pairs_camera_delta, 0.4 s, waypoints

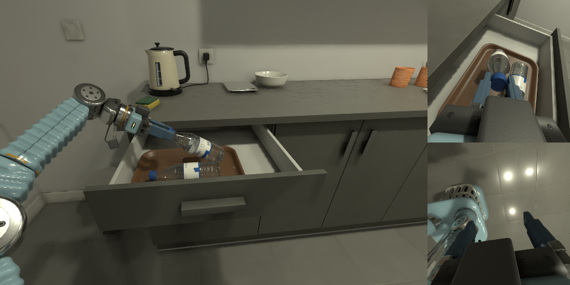R 401 88 295, 0 87 48, 99 -5 10, 94. L -142 -30 614, 81 33 49, 33 43 -84, 31. Camera 421, 0 -87 -49

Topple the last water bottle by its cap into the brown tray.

R: position x=+0 y=+0 z=+0 | L: position x=-41 y=+58 z=+34 rotation rx=-2.6 ry=-7.0 rz=+22.5 grip=-7
